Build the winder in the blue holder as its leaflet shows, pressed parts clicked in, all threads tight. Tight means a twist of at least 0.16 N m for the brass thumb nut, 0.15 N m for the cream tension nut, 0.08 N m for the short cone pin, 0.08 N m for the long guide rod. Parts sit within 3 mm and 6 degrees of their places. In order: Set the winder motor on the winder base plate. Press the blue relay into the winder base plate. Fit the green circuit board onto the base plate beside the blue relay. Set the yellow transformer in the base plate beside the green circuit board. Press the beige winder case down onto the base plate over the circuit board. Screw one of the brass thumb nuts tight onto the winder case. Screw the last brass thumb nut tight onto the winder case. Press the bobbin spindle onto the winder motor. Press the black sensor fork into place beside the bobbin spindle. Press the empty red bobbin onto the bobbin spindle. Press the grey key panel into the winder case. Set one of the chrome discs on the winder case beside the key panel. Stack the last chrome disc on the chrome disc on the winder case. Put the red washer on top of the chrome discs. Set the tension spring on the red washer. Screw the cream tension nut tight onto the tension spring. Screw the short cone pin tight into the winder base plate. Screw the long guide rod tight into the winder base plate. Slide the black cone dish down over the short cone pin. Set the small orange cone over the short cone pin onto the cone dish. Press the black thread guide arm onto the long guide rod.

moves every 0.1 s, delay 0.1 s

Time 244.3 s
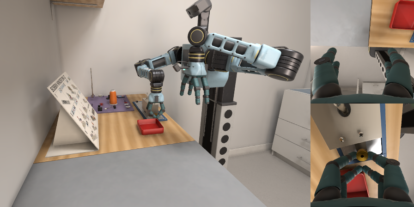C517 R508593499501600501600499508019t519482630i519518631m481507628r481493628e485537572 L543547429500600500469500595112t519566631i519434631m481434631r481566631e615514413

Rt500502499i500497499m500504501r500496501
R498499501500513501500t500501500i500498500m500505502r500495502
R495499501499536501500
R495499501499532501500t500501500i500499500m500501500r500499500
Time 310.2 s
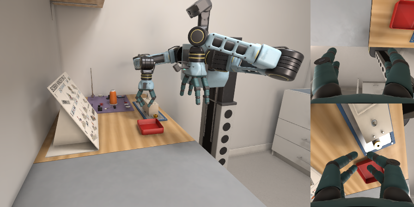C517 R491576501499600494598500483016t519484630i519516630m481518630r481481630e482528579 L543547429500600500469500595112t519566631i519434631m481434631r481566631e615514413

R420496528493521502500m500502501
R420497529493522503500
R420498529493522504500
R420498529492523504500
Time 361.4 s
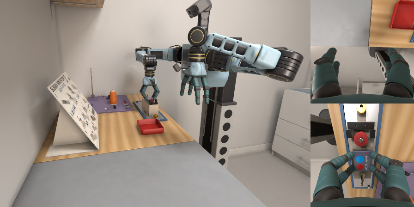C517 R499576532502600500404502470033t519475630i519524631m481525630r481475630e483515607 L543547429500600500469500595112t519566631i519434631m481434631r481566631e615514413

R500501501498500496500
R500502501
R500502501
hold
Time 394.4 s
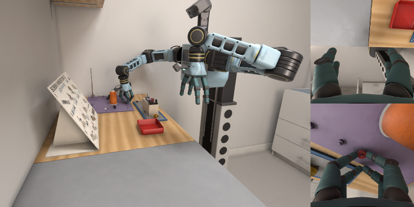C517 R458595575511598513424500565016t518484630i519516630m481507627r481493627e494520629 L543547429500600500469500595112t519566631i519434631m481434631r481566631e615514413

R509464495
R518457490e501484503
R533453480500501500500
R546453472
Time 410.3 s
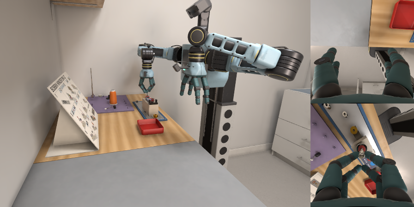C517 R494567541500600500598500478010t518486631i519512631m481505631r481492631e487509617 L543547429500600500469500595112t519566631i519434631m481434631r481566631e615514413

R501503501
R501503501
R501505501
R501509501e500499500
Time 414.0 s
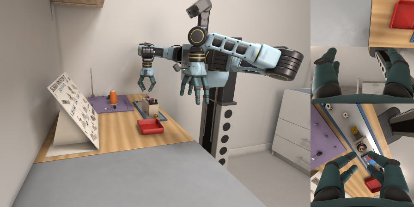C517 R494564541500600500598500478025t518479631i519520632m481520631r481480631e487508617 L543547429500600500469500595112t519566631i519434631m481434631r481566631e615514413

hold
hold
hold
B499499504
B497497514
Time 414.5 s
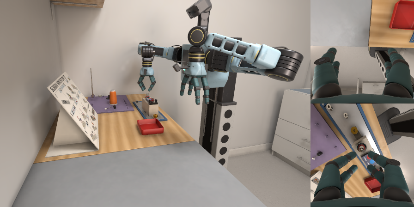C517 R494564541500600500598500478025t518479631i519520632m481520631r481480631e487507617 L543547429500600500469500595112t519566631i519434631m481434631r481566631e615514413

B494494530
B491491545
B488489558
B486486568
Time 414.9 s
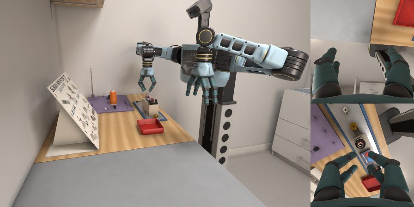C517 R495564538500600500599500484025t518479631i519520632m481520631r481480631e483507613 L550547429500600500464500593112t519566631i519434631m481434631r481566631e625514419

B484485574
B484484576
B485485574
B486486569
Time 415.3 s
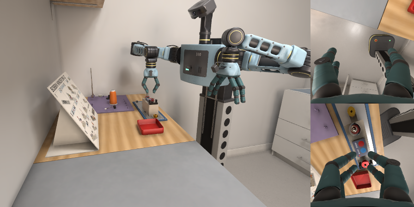C517 R501564527500600500600500506025t518479631i519520632m481520631r481480631e473507599 L579547433500600500444500583112t519566631i519434631m481434631r481566631e652514437

B488488560
B490491547
B493494532
B496497516
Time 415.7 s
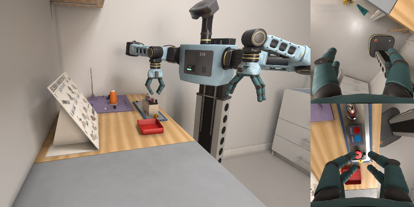C517 R507564519500600500597500523025t518479631i519520632m481520631r481480631e467507585 L600546440500600500431500572112t519566631i519434631m481434631r481566631e671514457

hold
hold
R496489504500499500500t500497500i500503500m500503500r500497500 B500500500
R491478510500497500500t500494500i500506500m500506500r500493500
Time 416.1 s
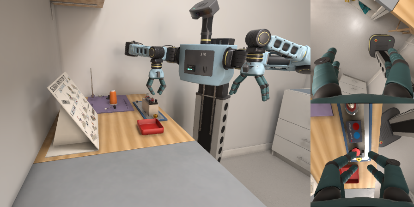C517 R508564518500600500597500526025t518479631i519520632m481520631r481480631e467507583 L603547441500600500429500570112t519566631i519434631m481434631r481566631e674514460

R478474522500495500500m500506500
R465479533500492500500
R451491544500490500500
R443502551500489500500
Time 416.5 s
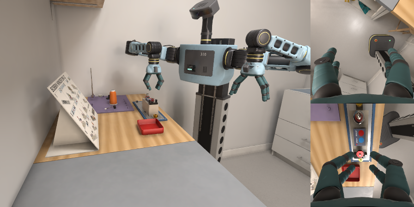C517 R503557523500600500595500530036t518474631i519526632m481526631r481474631e467506592 L604547441500600500429500570112t519566631i519434631m481434631r481566631e674514460

R439510555500488501500
R438513556501486501500
R438514556501485501500
R438515556501484501500
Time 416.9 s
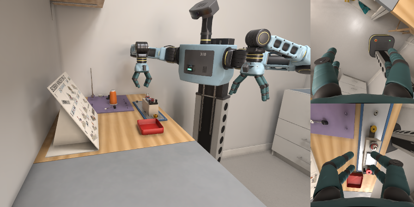C517 R484559540501600499590500543037t518474631i519526632m481526631r481473631e474511617 L603546442500600500429500570112t519566631i519434631m481434631r481566631e674514460

R438516557501484501500
R438516557501484502500
R438516557501484502500e526508528
R438515557501484502500e522507521 Le500499499
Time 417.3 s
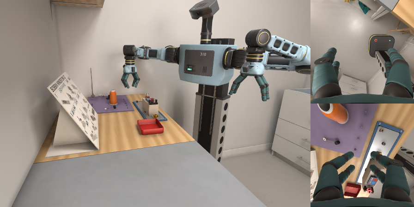C517 R464563559501600499581499558037t518474631i519526632m481526631r481473631e486515632 L603546442500600500429500570112t519566631i519434631m481434631r481566631e674514460

R438515557501484501500e515506514
R438515556501484501500e509503508
R438516556501484501500e504501503
R438515556501484502500e498500498
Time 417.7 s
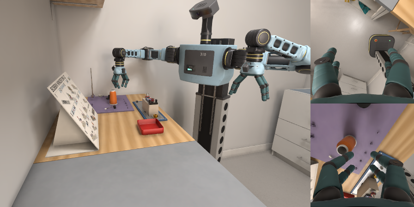C517 R445568577501600499569500572037t518474631i519526632m481526631r481473631e492517638 L603546442500600500429500570112t519566631i519434631m481434631r481566631e674514460

R438515556501485502500e493499494
R439516555501486502500
R441518552501487502500
R445521547501489502500
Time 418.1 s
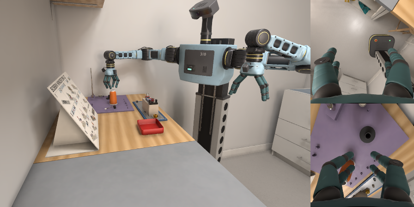C517 R425573596502600499556500583037t518474631i519526632m481526631r481473631e490517636 L603546442500600500429500570112t519566631i519434631m481434631r481566631e674514460

R452524538501491502500
R460526529501493502500
R471525518501494503500
R481522510
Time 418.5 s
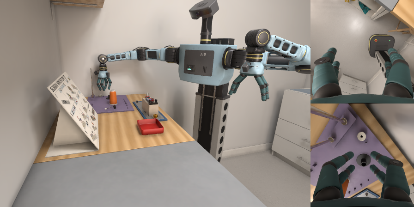C517 R409581610502600499547500588037t518474631i519526632m481526631r481473631e482516628 L603546442500600500429500570112t519566631i519434631m481434631r481566631e674514460

R490516505
R495509502
hold
R500501500
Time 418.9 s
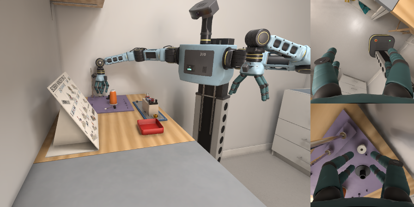C517 R404587612500600499544500590037t518474631i519526632m481526631r481473631e478517623 L603546442500600500429500570112t519566631i519434631m481434631r481566631e674514460

hold
hold
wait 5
R502498500
hold
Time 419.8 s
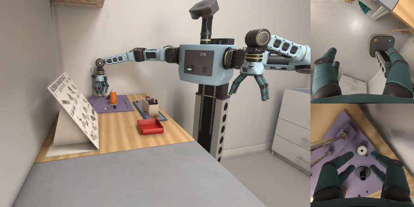C517 R404588612500600500544500590037t518474631i519526632m481526631r481473631e478517623 L603546442500600500429500570112t519566631i519434631m481434631r481566631e674514460

hold
R501499500
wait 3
R501505500500499499500
R500511500
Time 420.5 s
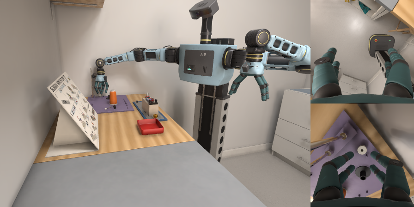C517 R404587612500600500544500590037t518474631i519526632m481526631r481473631e478517623 L603546442500600500429500570112t519566631i519434631m481434631r481566631e674514460

R500515500
R500516500
R501514501
R501511501
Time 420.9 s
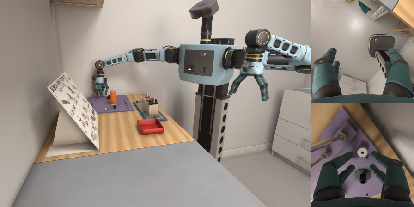C517 R403592612501600500543500590037t518474631i519526632m481526631r481473631e477518621 L603546442500600500429500570112t519566631i519434631m481434631r481566631e674514460

R501507500
R501504500
R501502500
hold
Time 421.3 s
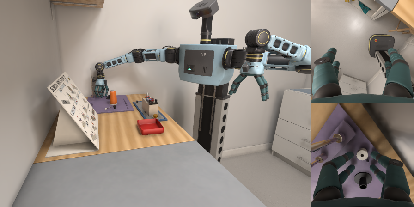C517 R403595612501600500543500590037t518474631i519526632m481526631r481473631e476519620 L603546442500600500429500570112t519566631i519434631m481434631r481566631e674514460

hold
Rt500506500i500493499m500493500r500506500
Rm500489500r500511500
Rt500506500m500494500r500505500
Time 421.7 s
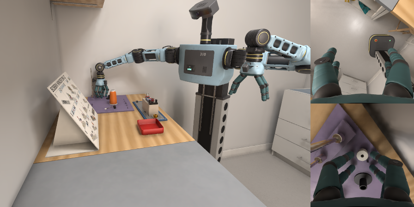C517 R403595612501600500543500590031t518476631i519524631m481524631r481476631e476519620 L603546442500600500429500570112t519566631i519434631m481434631r481566631e674514460

Rt500506500i500495500m500494500r500505500
Ri500495500r500504500
Rt500506498i500492498m500490497r500510497
Rt500512495i500481492m500481492r500519492
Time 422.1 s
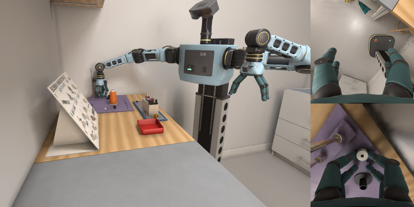C517 R403595612501600500543500590021t518482632i519519631m481516631r481483631e476519620 L603546442500600500429500570112t519566631i519434631m481434631r481566631e674514460

Rt500516492i500475488m500477488r500523488
Rt500512495i500480491m500487493r500513494
Rt500511496i500481493m500492497r500508497
Ri500482493m500493497r500507498
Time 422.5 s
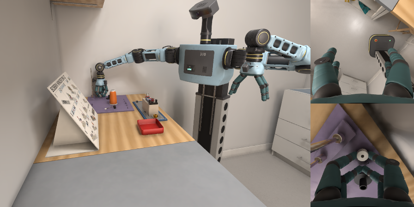C517 R403595612501600500543500590017t518484630i519518631m481505627r481494627e476519620 L603546442500600500429500570112t519566631i519434631m481434631r481566631e674514460

hold
Rt500510497i500483493m500494497r500506497
Rt500509497i500484494m500495498r500505498
Rt500508498i500486495m500496499r500504499
R502493500t500507498i500487496m500497499r500502499
R505483500i500488496m500498499
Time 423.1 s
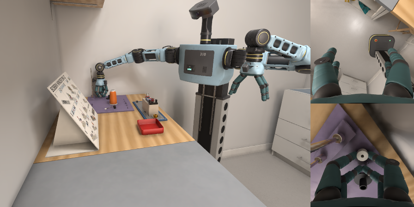C517 R403595612501600500543500590018t518483630i519518631m481506628r481494628e476519620 L603546442500600500429500570112t519566631i519434631m481434631r481566631e674514460

R514472497500499501500t500506499i500490497m500499500r500500499
R529465491500498500500t500505498i500491497m500501500r500499500
R546463483500496500500t500505499i500492498r500498501
R561466474500495500500t500504499i500494498m500502501r500498501e538499542
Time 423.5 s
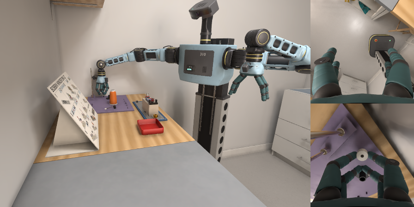C517 R407589611500600500542500591019t518483631i519518631m481507628r481492628e480517626 L603546442500600500429500570112t519566631i519434631m481434631r481566631e674514460

R571471467500493499500e538503538
R576476461500493499500m500502501r500498501e536505532
R576479457500492498500t500503499i500494498m500502501r500498501e528504523
R574481453499492498500i500495499m500502501r500498501e520502515
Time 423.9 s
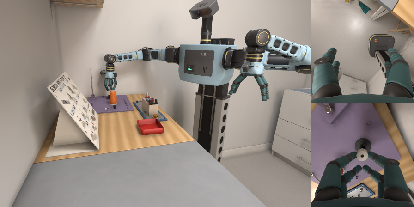C517 R427578601499600501536500593019t518483631i519518631m481508629r481491629e493517639 L603546442500600500429500570112t519566631i519434631m481434631r481566631e674514460

R571481448499491498500m500502501r500498501e509501506
R567482443499491498500e498500499
R562481438500491498500t500502499m500502500e484498489
R557482434500492498500i500496498r500499500e471496477
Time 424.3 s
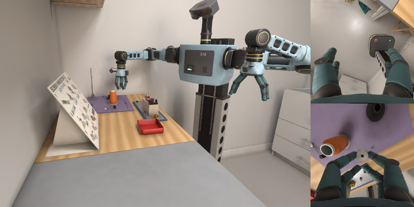C517 R447573586498600500528500596020t518483631i519518631m481510630r481489630e498518643 L603546442500600500429500570112t519566631i519434631m481434631r481566631e674514460

R552483432500492498500
R548486432499493498500t500504499i500493498m500498499r500502499
R544491437499494499500t500508498i500488496m500493497r500507497
R539498445499495499500t500510497i500484495m500489496r500510496
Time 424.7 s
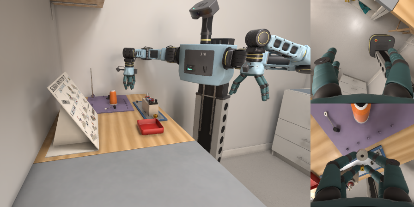C517 R466567561499600501518499598020t518482631i519518631m481511630r481488630e488516634 L603546442500600500429500570112t519566631i519434631m481434631r481566631e674514460

R531507457499496499500
R522516471t500508497i500487495m500496498r500503498
R513517483499498499500t500506498i500490496m500499500r500501500
Rt500504499i500492498m500502501r500498501
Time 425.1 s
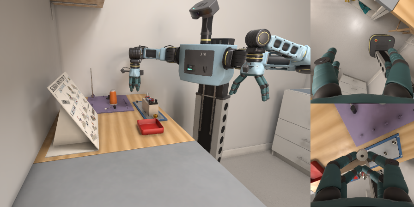C517 R476568545499600501514499599018t518483631i519517631m481506628r481493628e477514622 L603547441500600500429500570112t519566631i519434631m481434631r481566631e674514460

R503505498i500494498m500503501r500497501
R501501500t500503499m500503501
Ri500495498m500503501r500497501
Rm500503501
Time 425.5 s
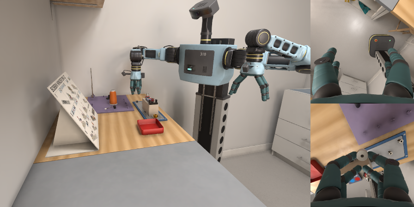C517 R477571543500600500513500599019t518482631i519518631m481508629r481490629e476514620 L604546442500600500429500570112t519566631i519434631m481434631r481566631e674514460

Rt500504499i500493498m500501500r500500501
Rt500506499i500491497m500497499r500503499
R500500501t500506498i500489496m500495498r500505498
Rr500504498
Rt500505499i500492498m500500499r500500499
